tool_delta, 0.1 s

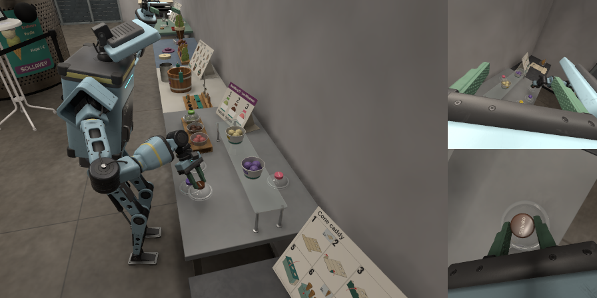R -106 802 890, 40 86 -30, -58 -1 -81, 40. L -292 263 1618, 61 8 -79, -78 -10 -62, 110. Base. Camera 915, 0 58 82, 100 0 0

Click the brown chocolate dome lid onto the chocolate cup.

R475457472510500485491 L500500500 B500500500
